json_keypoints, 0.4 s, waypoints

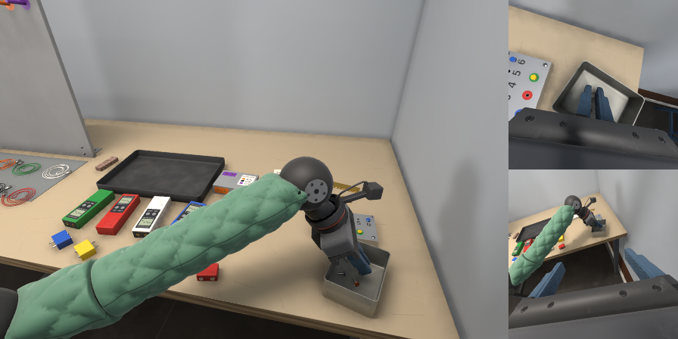R 572 -109 276, 57 66 -49, 74 -67 -3, 110. L 881 173 38, 47 -31 -83, -56 -83 0, 9. Camera 559 -88 479, 33 79 -52, 92 -40 -3
{"right": {"points": [503.6, -188.1, 334.6, 524.1, -65.9, 277.4, 620.7, -152.8, 274.1]}, "left": {"points": [825.1, 210.2, 137.2, 873.0, 160.5, 38.0, 889.3, 184.6, 38.1]}}

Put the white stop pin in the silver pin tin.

{"right": {"points": [503.4, -188.4, 334.4, 523.9, -66.3, 277.1, 620.6, -153.2, 274.0]}, "left": {"points": [825.2, 208.9, 132.8, 870.1, 155.1, 33.3, 892.4, 188.4, 33.4]}}
